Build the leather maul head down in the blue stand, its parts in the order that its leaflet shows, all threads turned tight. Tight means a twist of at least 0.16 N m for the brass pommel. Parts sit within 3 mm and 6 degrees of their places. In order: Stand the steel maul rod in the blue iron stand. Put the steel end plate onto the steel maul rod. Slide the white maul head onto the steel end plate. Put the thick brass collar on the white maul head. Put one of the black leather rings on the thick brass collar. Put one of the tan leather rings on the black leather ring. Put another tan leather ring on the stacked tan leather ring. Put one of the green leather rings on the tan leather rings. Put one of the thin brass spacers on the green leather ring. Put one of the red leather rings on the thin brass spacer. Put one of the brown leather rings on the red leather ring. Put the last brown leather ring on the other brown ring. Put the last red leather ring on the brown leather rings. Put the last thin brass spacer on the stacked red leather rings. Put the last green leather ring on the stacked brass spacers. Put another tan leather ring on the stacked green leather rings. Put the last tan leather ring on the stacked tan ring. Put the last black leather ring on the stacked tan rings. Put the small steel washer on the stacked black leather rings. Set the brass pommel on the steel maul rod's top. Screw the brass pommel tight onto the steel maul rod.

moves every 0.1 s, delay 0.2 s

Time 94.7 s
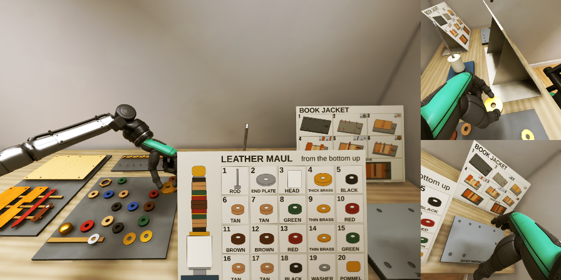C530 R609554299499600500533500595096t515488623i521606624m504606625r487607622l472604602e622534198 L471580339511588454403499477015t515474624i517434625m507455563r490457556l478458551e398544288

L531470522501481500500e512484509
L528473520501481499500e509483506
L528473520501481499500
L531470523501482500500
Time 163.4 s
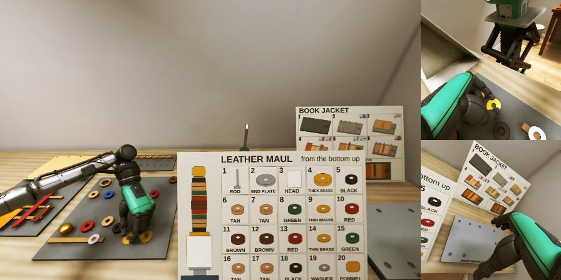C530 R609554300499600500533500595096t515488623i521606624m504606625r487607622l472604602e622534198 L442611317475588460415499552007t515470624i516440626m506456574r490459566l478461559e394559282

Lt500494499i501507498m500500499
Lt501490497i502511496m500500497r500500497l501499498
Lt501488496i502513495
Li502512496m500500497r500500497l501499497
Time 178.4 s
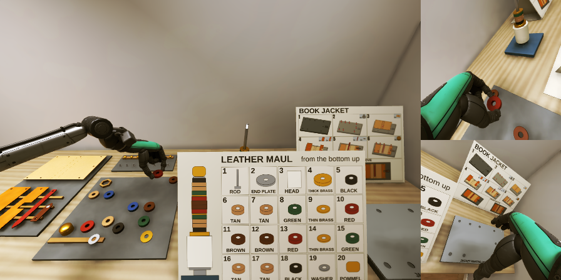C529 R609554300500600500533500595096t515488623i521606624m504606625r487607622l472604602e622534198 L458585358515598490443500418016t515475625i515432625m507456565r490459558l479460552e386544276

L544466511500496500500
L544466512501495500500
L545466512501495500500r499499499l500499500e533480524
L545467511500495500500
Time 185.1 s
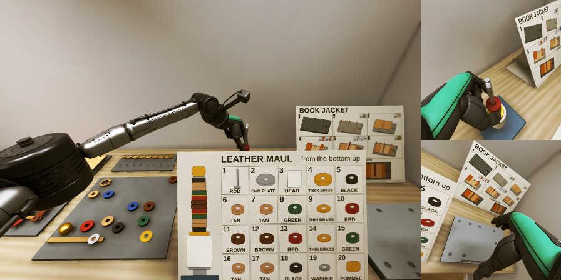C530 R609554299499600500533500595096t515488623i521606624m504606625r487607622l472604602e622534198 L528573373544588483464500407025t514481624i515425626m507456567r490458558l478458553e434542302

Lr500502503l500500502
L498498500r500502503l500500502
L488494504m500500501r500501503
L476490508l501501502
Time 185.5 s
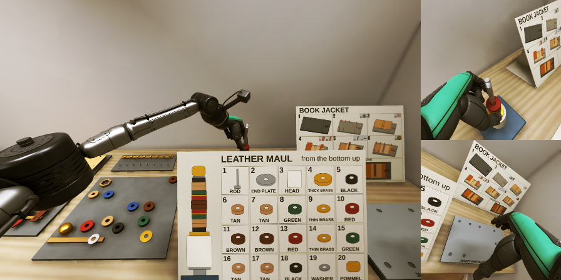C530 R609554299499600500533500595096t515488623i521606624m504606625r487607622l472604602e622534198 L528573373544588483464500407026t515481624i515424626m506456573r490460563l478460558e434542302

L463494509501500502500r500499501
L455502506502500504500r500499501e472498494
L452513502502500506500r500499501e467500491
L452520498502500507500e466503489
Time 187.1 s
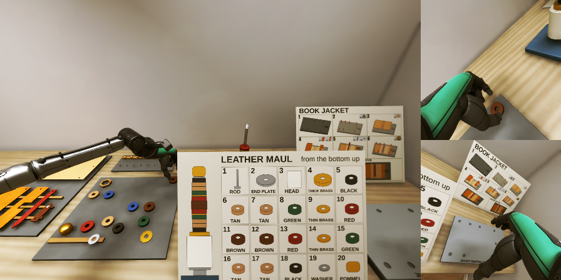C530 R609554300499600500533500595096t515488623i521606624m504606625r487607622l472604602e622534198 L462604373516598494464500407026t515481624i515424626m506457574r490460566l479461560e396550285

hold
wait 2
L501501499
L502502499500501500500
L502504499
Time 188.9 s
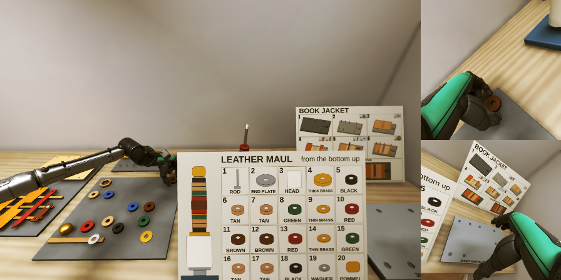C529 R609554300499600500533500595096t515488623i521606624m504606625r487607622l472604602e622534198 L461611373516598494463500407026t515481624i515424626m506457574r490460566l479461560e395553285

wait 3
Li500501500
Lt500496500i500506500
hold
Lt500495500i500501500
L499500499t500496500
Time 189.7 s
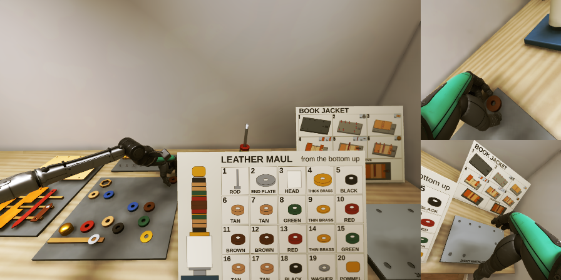C529 R609554300499600500533500595096t515488623i521606624m504606625r487607622l472604602e622534198 L461611373516598494463500407022t515479624i515427626m506457574r490460566l479461560e396553285

Lt500496500
Lt500496500
Lt500496500
Lt500499500
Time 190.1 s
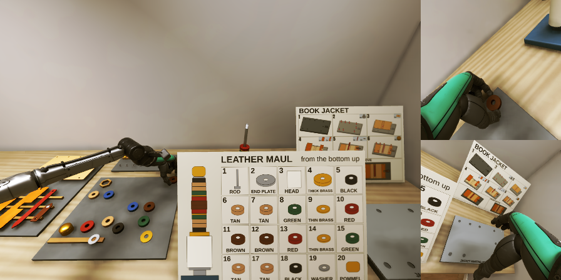C529 R609554300499600500533500595096t515488623i521606624m504606625r487607622l472604602e622534198 L461611373516598494463500407018t515475624i515426626m506456574r490460566l479461560e395553285

Lt500497499i500506499l500500499
Lt500493498i501511498m500500497r500500497l500500497
L500496500l501500497
L501490500t500492498m500500497r500500497
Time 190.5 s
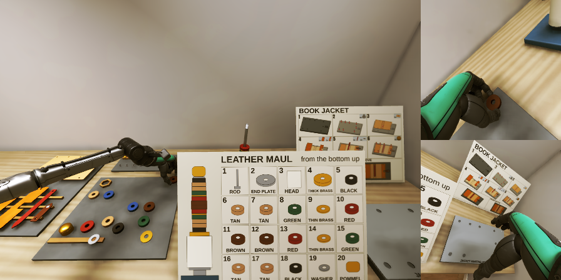C529 R609554300499600500533500595096t515488623i521606624m504606625r487607622l472604602e622534198 L461611373516598494463500407017t515474624i515427625m506456574r490460566l479461559e395553285

L501481500t501492498m500500497r500500497l501499497
L500473500m500500497
L504463501m500500497r500500497l500500498
L512455501m500500497r500500497l500500498
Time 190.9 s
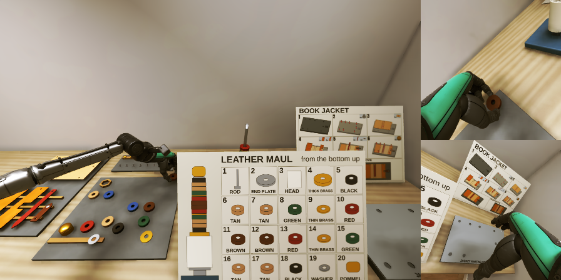C530 R609554300499600500533500595096t515488623i521606624m504606625r487607622l472604602e622534198 L461606373516598494463500407016t515474624i515429625m506456569r490460562l479460555e395552285

L522452501
L531454501m500500497r500499498l500499498e516480514
L536457501
L539458501500499501500
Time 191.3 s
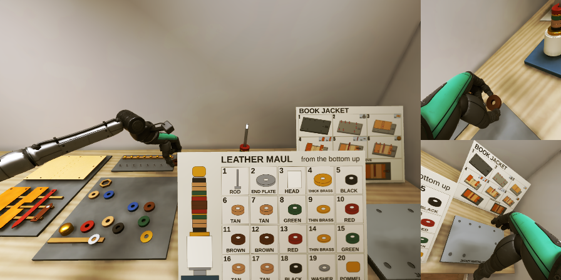C529 R609554300500600500533500595096t515488623i521606624m504606625r487607622l472604602e622534198 L470585373516598494463500407016t515474624i515429625m506456566r490460558l479460553e398544288

L540460501t500492499m500499498r500499499l500499499
L541460502500500500500
L542461502
L543462502t500492498r499499499e536479513
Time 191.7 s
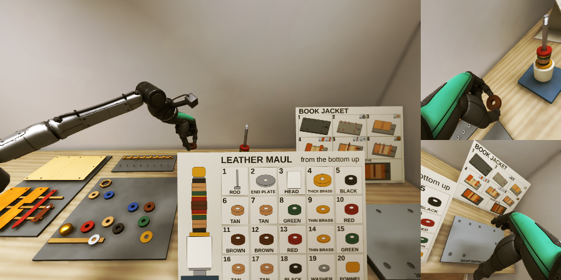C529 R609555300500600500533500595096t515488623i521606624m504606625r487607622l472604602e622534198 L486568374516599494464500407017t515474624i515429625m506455563r490459557l478459552e410537295

L543463501e537477510
L544464501
L545471501
L545480501
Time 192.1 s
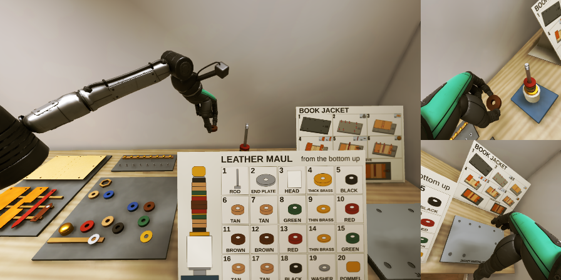C530 R609554299500600500533500595096t515488623i521606624m504606625r487607622l472604602e622534198 L502554374516599493463500407017t515474624i515429625m506455563r490458556l478458551e422530299

L538492501
L529502501
L517506501
hold
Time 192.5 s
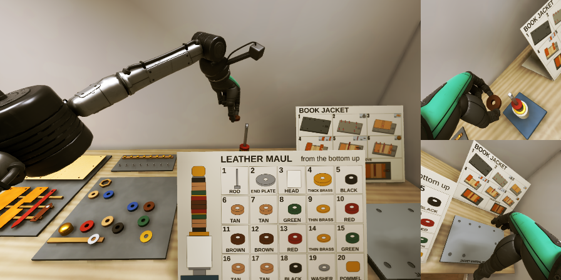C530 R609554299499600500533500595096t515488623i521606624m504606625r487607622l472604602e622534198 L520547374515599493463499407017t515474624i515429625m506455563r490458556l478458551e440524301

L500501500
hold
hold
hold
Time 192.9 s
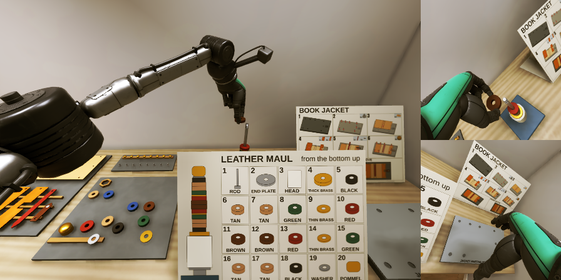C530 R609554299499600500532500595096t515488623i521606624m504606625r487607622l472604602e622534198 L523549374516599493463500407017t515474624i515429625m506455563r490458556l478458551e444525301

hold
L502500499
L504500498
L506499497
L506499498
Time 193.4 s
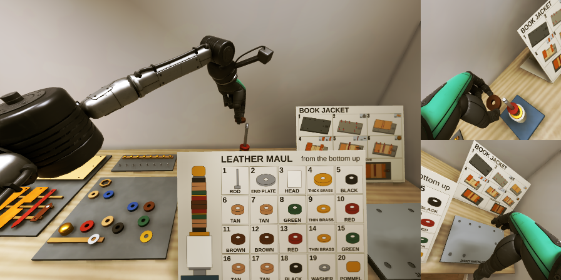C530 R609554299499600500533500595096t515488623i521606624m504606625r487607622l472604602e622534198 L524549374516599494463500407017t515474624i515429625m506455563r490458556l478458551e444525301

L506499498
L505500498
L505500497
L505500497
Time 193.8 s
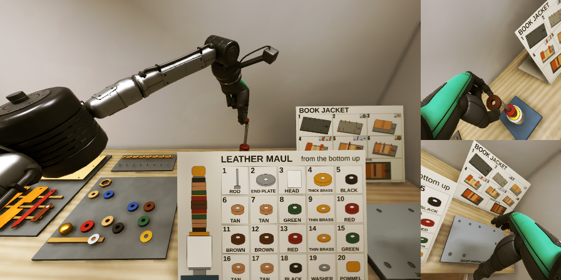C530 R609554299499600500533500595096t515488623i521606624m504606625r487607622l472604602e622534198 L526549373516599493463500407017t515474624i515429625m506455563r490458556l478458551e446525301

L505500497
L505500498
hold
L501501500
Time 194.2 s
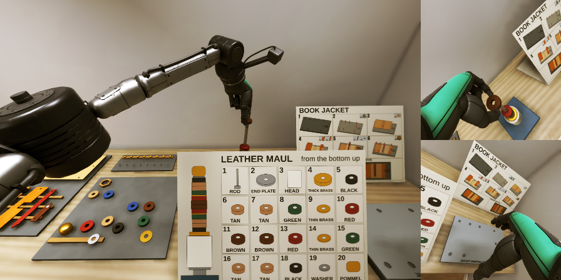C530 R609554299499600500533500595096t515488623i521606624m504606625r487607622l472604602e622534198 L528549372516599494463500407017t515474624i515429625m506455563r490458556l478458551e447525301

L500503500
L500505499
L500506500e498499500
L499506500
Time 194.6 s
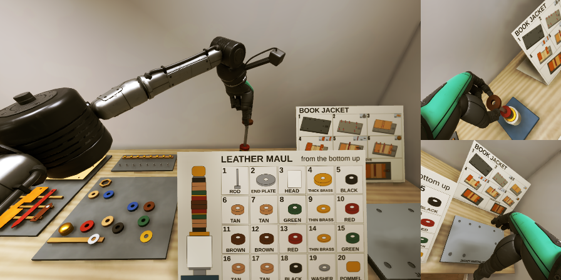C530 R609554299499600500533500595096t515488623i521606624m504606625r487607622l472604602e622534198 L529550372516599494463500407017t515474624i515429625m506455563r490458556l478458551e447526301

L499505500
L499505500
L500503500
hold
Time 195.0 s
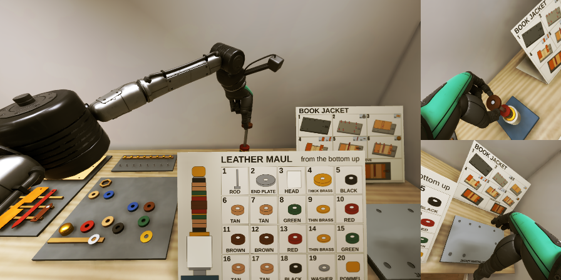C529 R609554300499600500533500595096t515488623i521606624m504606625r487607622l472604602e622534198 L528553372516599493463500407017t515474624i515429625m506455563r490458556l478458551e446526301

hold
L500500500500500499500
L498506500497500493500
L497512501494500486500
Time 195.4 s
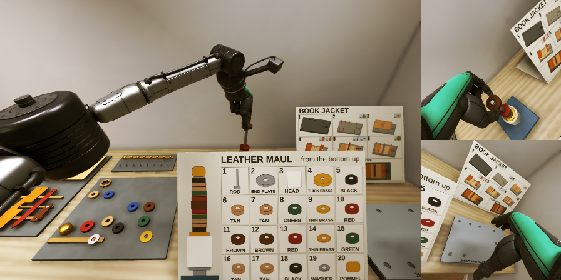C530 R609554300499600500533500595096t515488623i521606624m504606625r487607622l472604602e622534198 L529553372516599494463500407017t515474624i515429625m506455563r490458556l478458551e446526301

L496516501493500482500
L496517501494500482500
L497525500495500488500
L499531500497500494500
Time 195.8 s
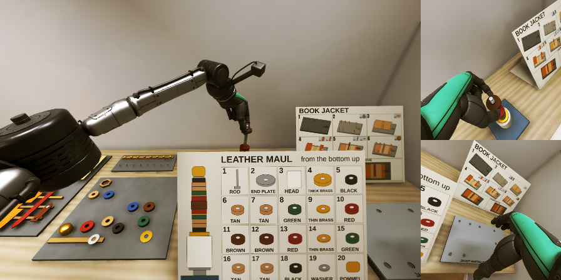C530 R609554300499600500532500595096t515488623i521606624m504606625r487607622l472604602e622534198 L528559372538591485463500407017t515474624i515429625m506455563r490458556l478458551e438535302

L500529499499500497500
L500521500
L499511500
L500504499
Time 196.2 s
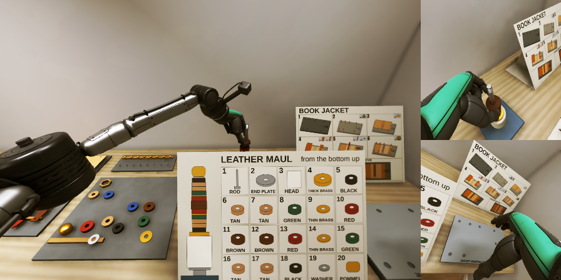C530 R609554300499600500533500595096t515488623i521606624m504606625r487607622l472604602e622534198 L528570372543588483463500407017t515474624i515429625m506455563r490458556l478458551e434543302

hold
hold
Lt500494499i501506499
Lt500498500i500502500
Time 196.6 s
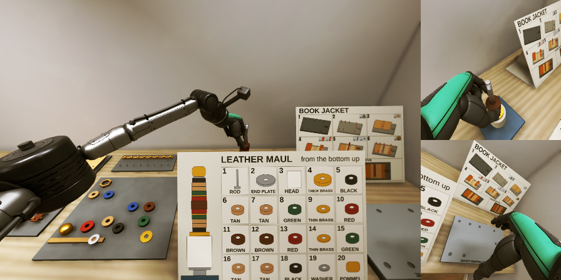C529 R609554300499600500533500595096t515488623i521606624m504606625r487607622l472604602e622534198 L528571372543588483463500407017t515474624i515429625m506455563r490458556l478458551e434544302

Lt500501500i500499500
Lt500501500i500499500
Lt500502500i500498500
Lt500502500i500498500
L500499500t500503500i500497500
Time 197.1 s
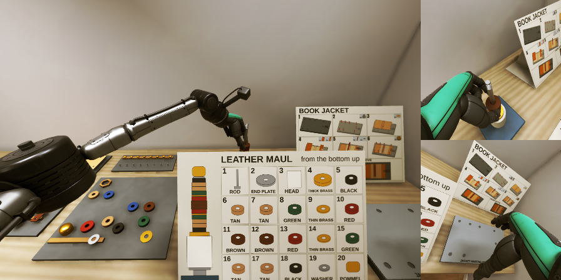C530 R609554300499600500533500595096t515488623i521606624m504606625r487607622l472604602e622534198 L528571372543588483463500407019t515475624i515427625m506455563r490458556l478458551e434544302

Lt500505500i500498500m500501504r500500503l500501501e500496500
Li500499500m500501506r500501504l501503503
Lt500503500m500500507r501503504l501502505
Li500501500m500500506r500501505l500501503
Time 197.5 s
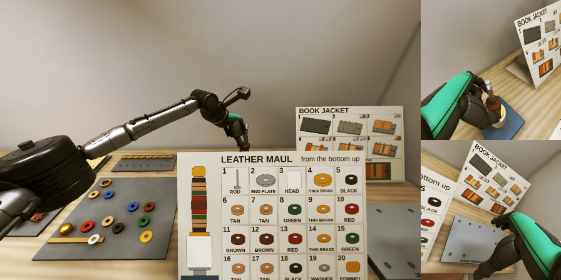C529 R609554300499600500532500595096t515488623i521606624m504606625r487607622l472604602e622534198 L528571372543588483463500407024t515479624i515424625m506456565r490458558l478459552e434543302

Lm500500505r500500504l500500502
L498499501r500499503l500500502
L489494504m500500502r500500502
L477491507r500500502l501500502
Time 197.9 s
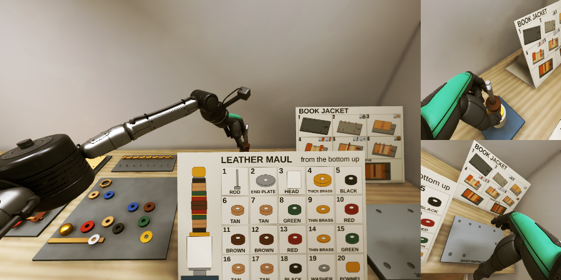C529 R609555300499600500532500595096t515488623i521606624m504606625r487607622l472604602e622534198 L528572372543588483463500407025t515481624i515425625m506456573r490460563l478461556e434543302

L465493504501502501500
L457499498502505503500l500500502
L454507489503508504500l500500501
L456515482503510505500e459507486
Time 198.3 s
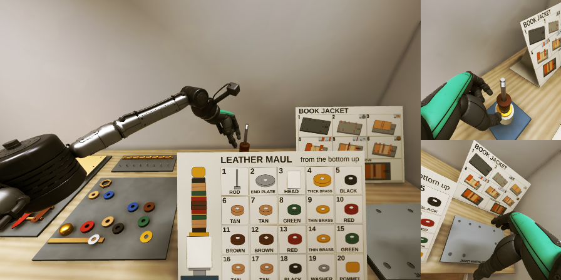C529 R609555300499600500533500595096t515488623i521606624m504606625r487607622l472604602e622534198 L519569374543589483462500407025t515481624i515425625m506456574r490459566l479461558e429543302

L457519478503510505500e460507484
L457519478503511505500e462508482
L457519477503511505500
L457520477502511505500
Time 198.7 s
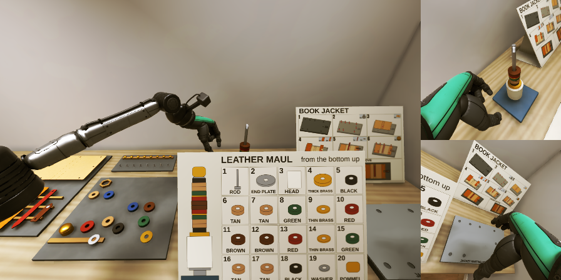C529 R609554300499600500532500595096t515488623i521606624m504606625r487607622l472604602e622534198 L500574368535592483451502413025t515481624i515425625m506456574r490459566l478461559e412546296

L457519478502510505500
L457519478503510505500
L457520478503509504500
L458521478502509504500
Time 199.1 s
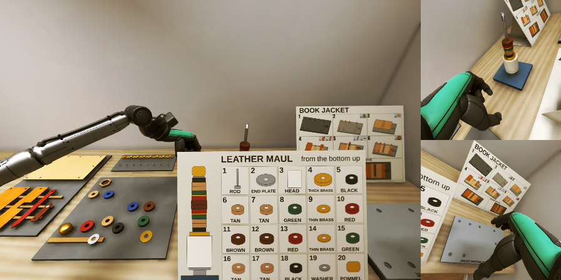C530 R609554299499600500532500595096t515488623i521606624m504606625r487607622l472604602e622534198 L479584357524596483437502422025t515481624i515425625m506456574r490459566l478461559e394550284

L459523479502509505500e477500473
L460525479502509505500e479498473
L464526481502508504500
L468528483502507503500
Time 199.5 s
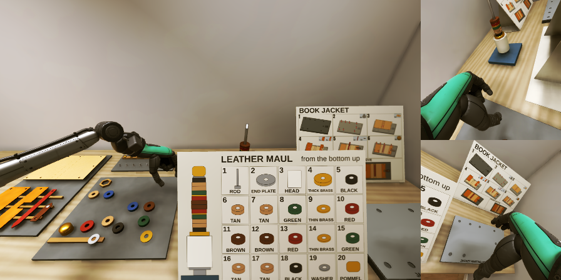C530 R609554300499600500532500595096t515488623i521606624m504606625r487607622l472604602e622534198 L461593349515598485427501431025t515481624i515425625m506456574r490459566l478461559e383551272

L476525488501504502500
L485520492
L493511496
hold
